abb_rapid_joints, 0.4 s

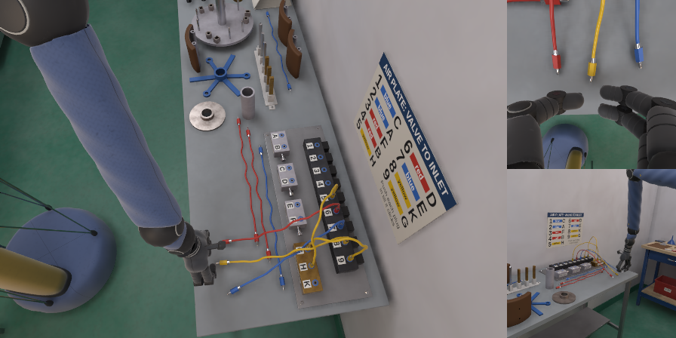R joints -16 105 -98 95 25 2 -99, -63 -952 50, 2 -12 -99, -98 -20 0, 21, tips 0 -22 159, 15 21 160, -15 21 160. Torso joints 900. Base. Camera -252 -1130 1041, 46 7 -88, 13 -99 -1
MoveAbsJ [-15.9,104.8,-97.6,94.7,24.6,2.5,-99.3], vmax, fine, tool0;
g_MoveTo 20.8;
Set_thumb [0.0,-22.4,158.8];
Set_index [15.2,20.9,159.8];
Set_middle [-15.2,20.8,160.0];
Set_torso [900.2];
Set_base [0.0,0.0,0.0];

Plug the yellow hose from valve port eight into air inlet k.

MoveAbsJ [-15.1,101.7,-96.0,86.6,22.2,6.6,-95.0], vmax, fine, tool0;
g_MoveTo 21.0;
Set_thumb [0.0,-22.6,158.6];
Set_index [15.2,21.4,159.9];
Set_middle [-15.2,20.7,159.9];
